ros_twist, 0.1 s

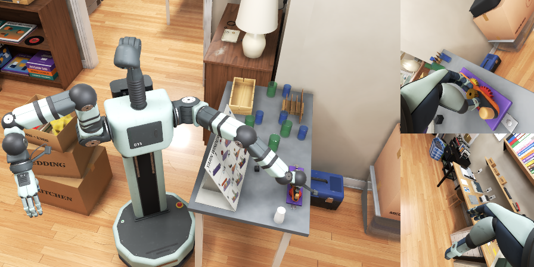R 382 -410 406, 0 0 -100, 100 0 0, 81, tips 13 -10 103, 18 89 104, 3 90 105, -11 90 102. L 422 620 71, 0 1 -100, 71 -71 0, 25, tips 15 -21 104, 20 -57 105, 5 -60 105, -8 -34 51. Base. Camera 1174 -143 1382, -66 25 -71, 33 94 1

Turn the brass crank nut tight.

right_twist: {linear: {x: 0.000, y: 0.000, z: 0.000}, angular: {x: 0.00, y: 0.00, z: 0.00}}
right_gripper: {position: 0.081}
right_thumb: {thumb_x: 0.000, thumb_y: 0.000, thumb_z: 0.000}
right_index: {index_x: 0.000, index_y: 0.000, index_z: 0.000}
right_middle: {middle_x: 0.000, middle_y: 0.000, middle_z: 0.000}
right_ring: {ring_x: 0.000, ring_y: 0.000, ring_z: 0.000}
left_twist: {linear: {x: 0.000, y: 0.000, z: 0.000}, angular: {x: 0.00, y: 0.00, z: 0.00}}
left_gripper: {position: 0.023}
left_thumb: {thumb_x: 0.000, thumb_y: 0.000, thumb_z: 0.000}
left_index: {index_x: 0.000, index_y: 0.000, index_z: 0.000}
left_middle: {middle_x: 0.000, middle_y: 0.000, middle_z: 0.000}
left_ring: {ring_x: 0.000, ring_y: 0.000, ring_z: 0.000}
cmd_vel: {linear: {x: 0.000, y: 0.000}, angular: {z: 0.00}}
